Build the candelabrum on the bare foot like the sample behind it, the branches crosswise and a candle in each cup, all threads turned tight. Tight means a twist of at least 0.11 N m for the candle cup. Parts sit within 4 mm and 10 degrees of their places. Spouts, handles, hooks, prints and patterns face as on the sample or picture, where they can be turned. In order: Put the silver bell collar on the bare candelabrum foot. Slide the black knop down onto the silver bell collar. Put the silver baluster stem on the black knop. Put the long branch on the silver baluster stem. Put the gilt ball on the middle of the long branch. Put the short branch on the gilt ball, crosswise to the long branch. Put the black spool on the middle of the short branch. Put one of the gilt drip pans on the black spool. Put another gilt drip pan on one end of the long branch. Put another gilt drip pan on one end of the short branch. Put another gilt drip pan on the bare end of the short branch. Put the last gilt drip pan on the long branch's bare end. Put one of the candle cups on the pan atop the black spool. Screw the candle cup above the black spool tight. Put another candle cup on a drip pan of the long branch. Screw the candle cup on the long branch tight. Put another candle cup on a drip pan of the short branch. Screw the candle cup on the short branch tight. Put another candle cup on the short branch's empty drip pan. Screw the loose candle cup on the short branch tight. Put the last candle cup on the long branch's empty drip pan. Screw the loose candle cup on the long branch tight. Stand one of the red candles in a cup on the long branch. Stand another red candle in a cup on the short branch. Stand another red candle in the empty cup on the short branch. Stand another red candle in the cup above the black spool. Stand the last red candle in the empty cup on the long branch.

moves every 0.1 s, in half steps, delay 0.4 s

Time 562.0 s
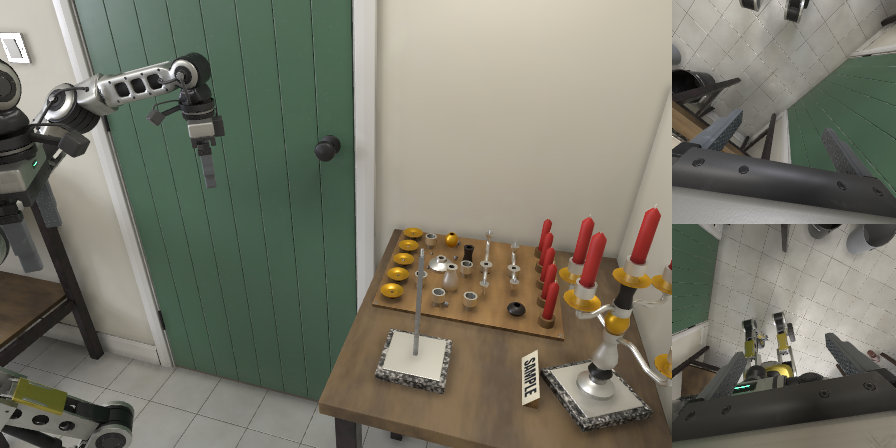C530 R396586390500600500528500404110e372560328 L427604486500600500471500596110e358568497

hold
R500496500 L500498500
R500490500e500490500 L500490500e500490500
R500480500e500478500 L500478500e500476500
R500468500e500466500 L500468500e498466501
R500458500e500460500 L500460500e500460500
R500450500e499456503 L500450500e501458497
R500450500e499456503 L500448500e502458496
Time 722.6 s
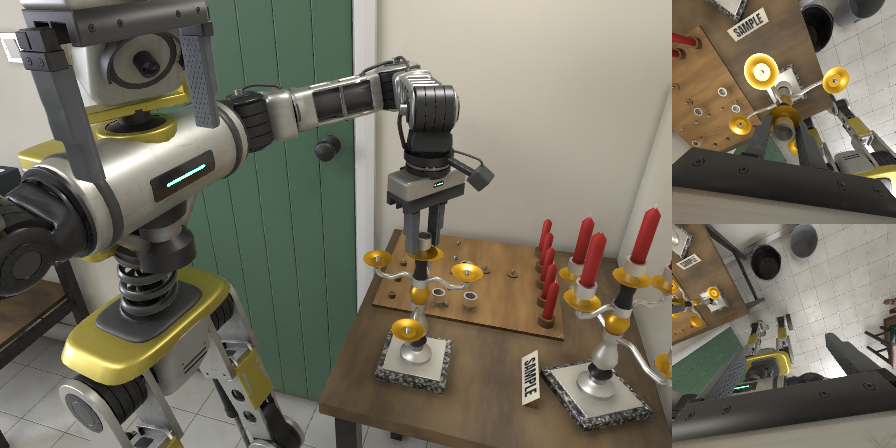C530 R464533338501600500455500411110e404507310 L529603409500600500422500438034e527558481

L500500500500414500500
L500500500500440500500
L500500500500468500500
hold
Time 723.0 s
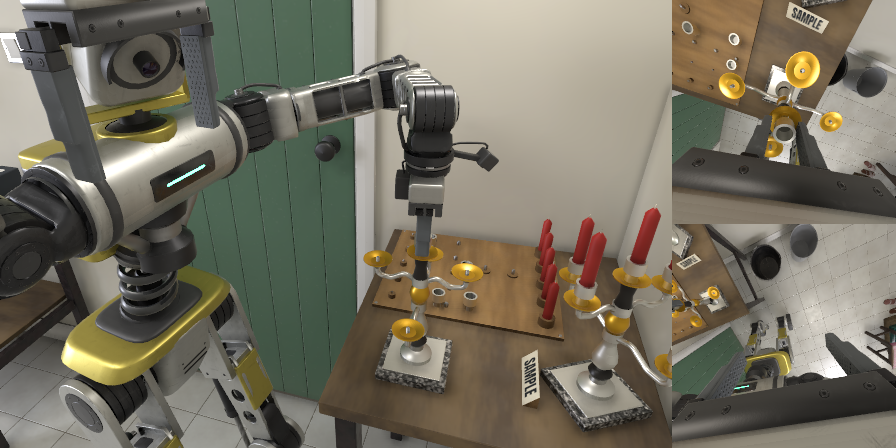C530 R464533338501600500455500411110e404507310 L530603409500600500492500400034e527557481

L500500500500498500500
hold
hold
L500502500500546500487
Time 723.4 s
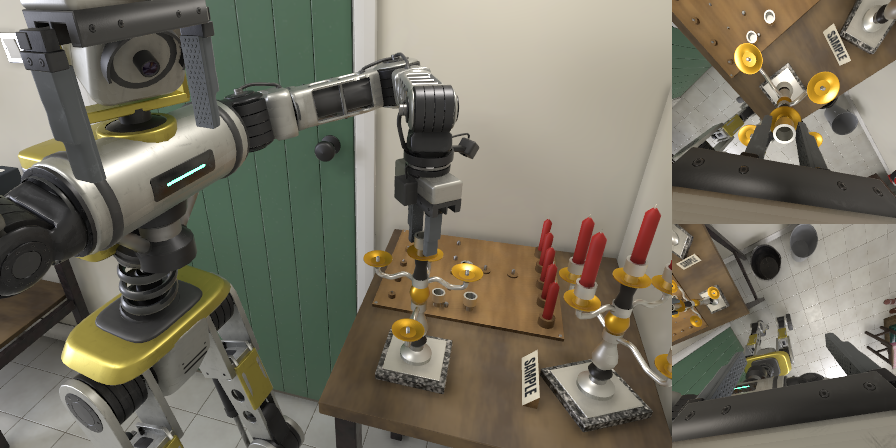C530 R464533338501600500454500411110e404507310 L530603409500600500539500408034e527556481

L500504500500590500500e500500500
L500504500500608500500
L498506501500610500500
L498506501500610500500
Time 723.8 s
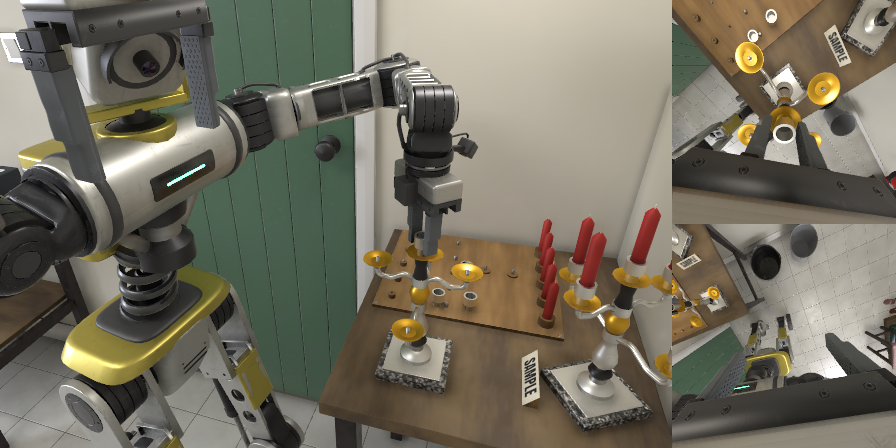C530 R464533338501600500454500411110e404507310 L530603409500600500537500407034e527557481

L498506501501610502494
L500506500501610502500
L500506500500610500500e500504500
L500506500500610500500
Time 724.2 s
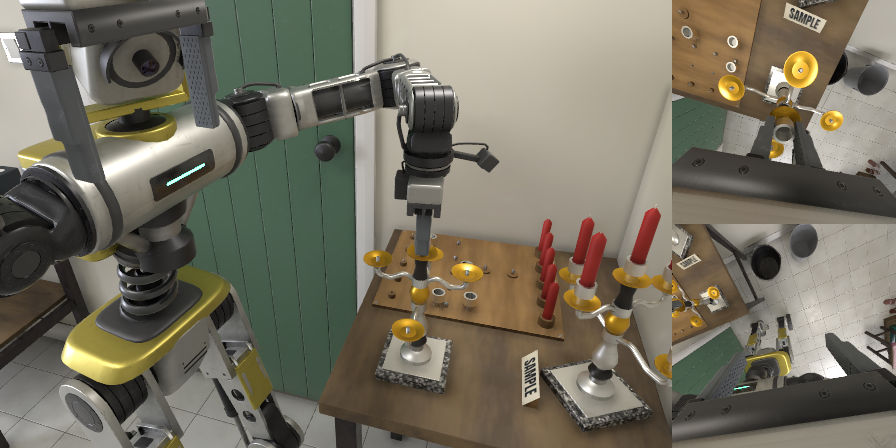C530 R464533338501600500455500411110e404507310 L530603409500600500469500405026e527557481

L498506501500610500500
L498506501500610500500
L498506501500610500500
L498506501500610500500e500502500
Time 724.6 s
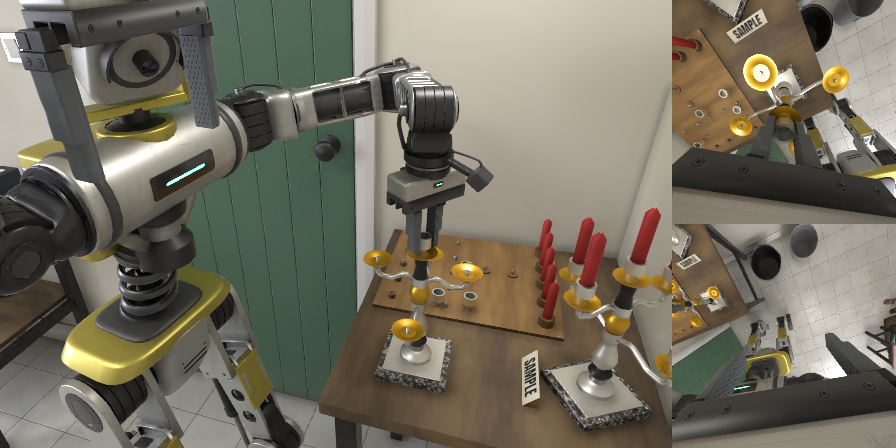C530 R464533338501600500454500411110e404507310 L530604409500600500410500457026e527558481

L498506501500610500500
L498506501500610500500
L498506501500610500500
L498506501500610500500
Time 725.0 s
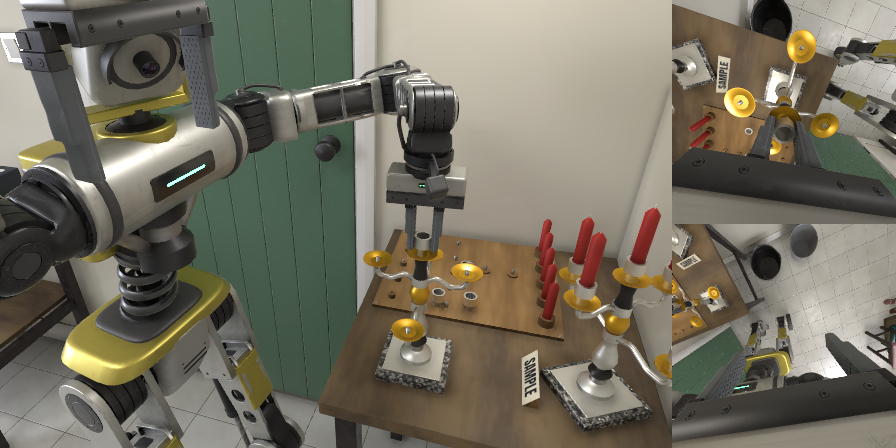C530 R464533338501600500454500411110e404507310 L530604409500600500407500536026e527560481

L498506501500610500500
L498506501500610500500e500504500
L498506501500610500500
L498506501500612500500
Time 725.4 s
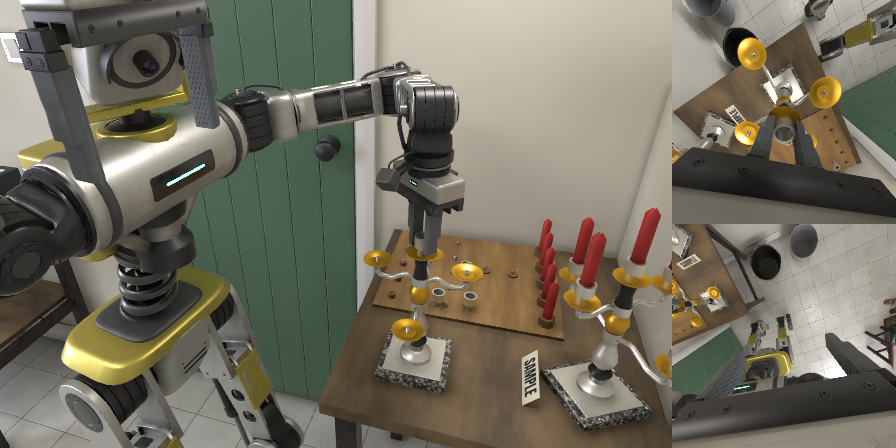C530 R464533338501600500454500411110e404507310 L530604409500600500461500592026e527561481

L500504500500612500500
L500504500500612500500e500502500
L500502500500604500500
L500502500500566500500
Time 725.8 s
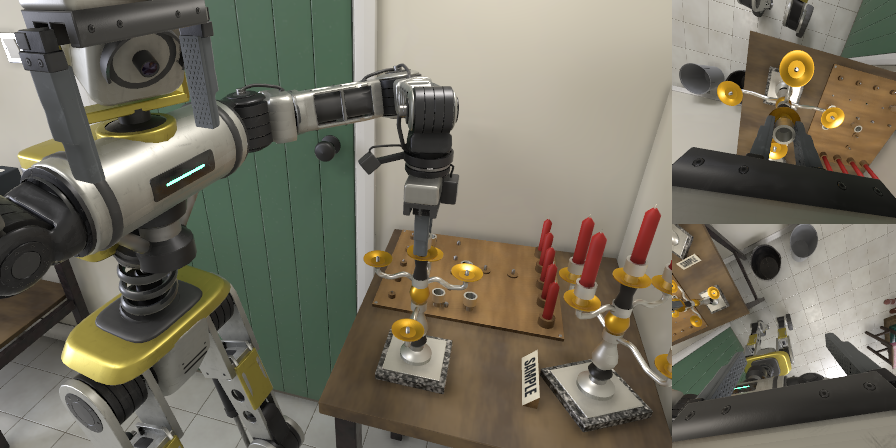C530 R464533338501600500454500411110e404507310 L529604409500600500539500592026e527562480

hold
hold
L501500497500502500500
hold
